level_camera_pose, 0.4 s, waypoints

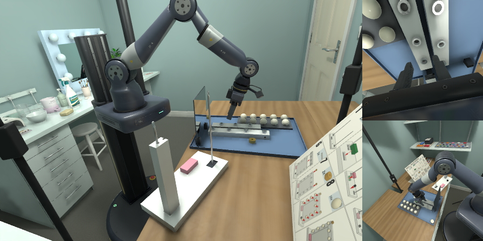R 184 370 793, -32 94 9, -31 -2 -95, 44. Base. Camera 454, -5 43 90, 99 12 0
R546593448468594509469498405044 B500500500

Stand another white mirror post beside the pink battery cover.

R541608450460591514466500406044
